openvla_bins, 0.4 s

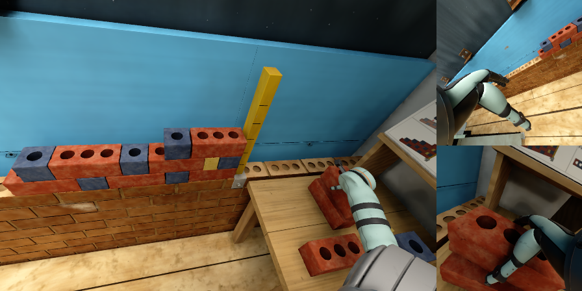R 494 163 762, -6 39 92, 100 -2 8, 81, tips 13 -21 98, 18 99 99, 4 99 99. L -494 180 -116, -17 70 69, 58 64 -51, 81, tips 13 10 103, 18 -89 104, 3 -90 105. Base. Head -37 32. Camera 1246, 16 -70 -69

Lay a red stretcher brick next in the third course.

128 129 130 128 128 128 255 129 129 128 128 128 128 128 126 129 128 128 128 128 128 128 255 128 128 128 128 128 128 128 128 128 128 128 128 128 128
